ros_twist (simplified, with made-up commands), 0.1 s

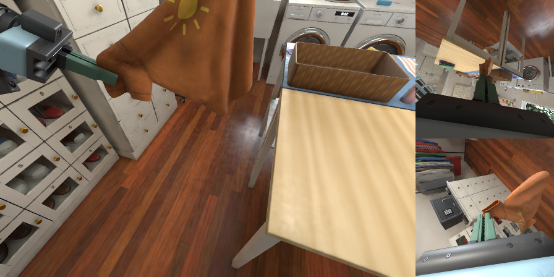R 604 -55 1306, 69 38 -62, -54 -31 -78, 3. L 524 187 1017, 18 -80 -58, 98 22 -1, 3. Base. Camera 233 2 1172, 67 1 -75, 2 -100 0

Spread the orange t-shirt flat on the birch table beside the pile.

right_twist: {linear: {x: 0.000, y: 0.000, z: 0.000}, angular: {x: 0.00, y: 0.00, z: 0.00}}
right_gripper: {position: 0.000}
left_twist: {linear: {x: 0.000, y: 0.000, z: 0.000}, angular: {x: 0.00, y: 0.00, z: 0.00}}
left_gripper: {position: 0.002}
cmd_vel: {linear: {x: 0.013, y: 0.042}, angular: {z: 0.02}}
